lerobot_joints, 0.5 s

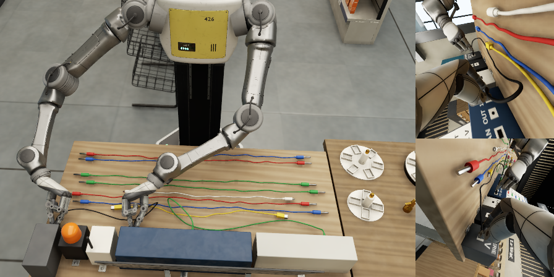R joints 29 54 -40 55 -28 39 8, 759 -455 49, 89 -1 -45, 1 100 0, 0, tips 17 40 135, 18 59 136, 7 47 74, -11 44 66. L joints 55 6 -73 58 -16 -22 7, 761 -192 49, 89 -1 -45, 1 100 0, 0, tips 17 -40 135, 18 -59 136, 7 -47 74, -11 -45 65. Torso joints 752. Base. Camera 1385 48 1246, -65 0 -76, -3 100 3
{"right_j1.pos": 29.3, "right_j2.pos": 54.5, "right_j3.pos": -40.0, "right_j4.pos": 54.8, "right_j5.pos": -27.9, "right_j6.pos": 39.3, "right_j7.pos": 7.7, "right_grip.pos": 0, "right_thumb_x.pos": 16.8, "right_thumb_y.pos": 40.4, "right_thumb_z.pos": 135.1, "right_index_x.pos": 17.5, "right_index_y.pos": 59.0, "right_index_z.pos": 136.2, "right_middle_x.pos": 7.1, "right_middle_y.pos": 47.0, "right_middle_z.pos": 74.0, "right_ring_x.pos": -10.6, "right_ring_y.pos": 44.3, "right_ring_z.pos": 65.8, "left_j1.pos": 55.1, "left_j2.pos": 5.5, "left_j3.pos": -73.2, "left_j4.pos": 58.1, "left_j5.pos": -16.0, "left_j6.pos": -22.4, "left_j7.pos": 6.6, "left_grip.pos": 0, "left_thumb_x.pos": 16.7, "left_thumb_y.pos": -39.9, "left_thumb_z.pos": 134.6, "left_index_x.pos": 17.6, "left_index_y.pos": -58.6, "left_index_z.pos": 136.5, "left_middle_x.pos": 7.0, "left_middle_y.pos": -46.9, "left_middle_z.pos": 74.3, "left_ring_x.pos": -11.1, "left_ring_y.pos": -44.7, "left_ring_z.pos": 65.3, "t1.pos": 751.7, "forward.pos": 0.0, "left.pos": 0.0, "turn_left.pos": 0.0}

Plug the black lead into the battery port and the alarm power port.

{"right_j1.pos": 29.3, "right_j2.pos": 54.3, "right_j3.pos": -39.8, "right_j4.pos": 54.8, "right_j5.pos": -27.7, "right_j6.pos": 39.4, "right_j7.pos": 7.4, "right_grip.pos": 13, "right_thumb_x.pos": 15.7, "right_thumb_y.pos": 29.3, "right_thumb_z.pos": 134.1, "right_index_x.pos": 16.3, "right_index_y.pos": 71.9, "right_index_z.pos": 135.2, "right_middle_x.pos": 7.1, "right_middle_y.pos": 47.0, "right_middle_z.pos": 79.6, "right_ring_x.pos": -10.6, "right_ring_y.pos": 43.4, "right_ring_z.pos": 70.9, "left_j1.pos": 55.0, "left_j2.pos": 5.7, "left_j3.pos": -73.1, "left_j4.pos": 58.5, "left_j5.pos": -16.2, "left_j6.pos": -22.7, "left_j7.pos": 6.6, "left_grip.pos": 13, "left_thumb_x.pos": 15.1, "left_thumb_y.pos": -30.2, "left_thumb_z.pos": 134.4, "left_index_x.pos": 15.8, "left_index_y.pos": -72.6, "left_index_z.pos": 135.7, "left_middle_x.pos": 7.0, "left_middle_y.pos": -47.1, "left_middle_z.pos": 79.9, "left_ring_x.pos": -11.1, "left_ring_y.pos": -43.8, "left_ring_z.pos": 70.9, "t1.pos": 751.6, "forward.pos": 0.1, "left.pos": 0.0, "turn_left.pos": 0.0}
